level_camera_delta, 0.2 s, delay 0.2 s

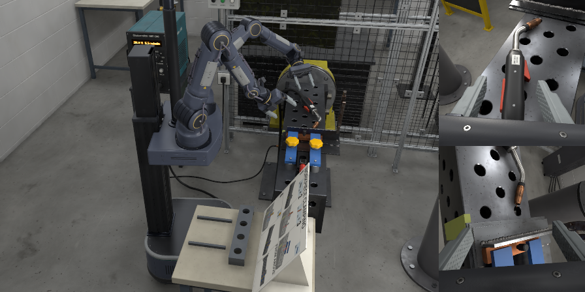R 276 929 1697, 70 64 31, 71 -67 -21, 100. L 431 968 2014, 24 54 -81, -97 12 -21, 62. Base. Camera 1177, -1 55 83, 100 2 0

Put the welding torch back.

R500500500 L491444531500500500500 B500500500
